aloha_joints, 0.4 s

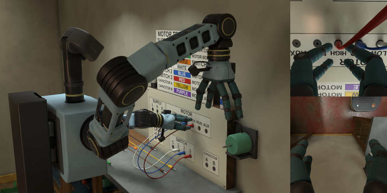R joints 18 136 4 93 -42 108 95, 321 -419 443, 0 0 -100, 0 100 0, 112, tips 19 -66 131, 19 66 131, -19 66 131, -19 -66 131. L joints 46 42 -58 124 -9 -73 -21, 587 134 234, 98 0 -21, 0 100 0, 22, tips 18 19 131, 19 -19 131, -19 -19 131, -19 19 131. Torso joints 684. Base. Camera -310 -1211 691, 45 87 -20, 88 -47 -3
[0.804, 0.734, -1.017, 2.159, -0.160, -1.280, -0.364, 0.20, 0.018, 0.019, 0.131, 0.019, -0.019, 0.131, -0.019, -0.019, 0.131, -0.019, 0.019, 0.131, 0.314, 2.370, 0.068, 1.626, -0.740, 1.891, 1.663, 1.00, 0.019, -0.066, 0.131, 0.019, 0.066, 0.131, -0.019, 0.066, 0.131, -0.019, -0.066, 0.131, 0.684, 0.000, 0.000, 0.000]

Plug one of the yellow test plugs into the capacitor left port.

[1.016, 0.804, -1.240, 2.160, -0.106, -1.304, -0.205, 0.19, 0.018, 0.019, 0.131, 0.019, -0.019, 0.131, -0.019, -0.019, 0.131, -0.019, 0.019, 0.131, 0.315, 2.370, 0.067, 1.627, -0.740, 1.891, 1.663, 1.00, 0.019, -0.066, 0.131, 0.019, 0.066, 0.131, -0.019, 0.066, 0.131, -0.019, -0.066, 0.131, 0.684, 0.000, 0.000, 0.000]
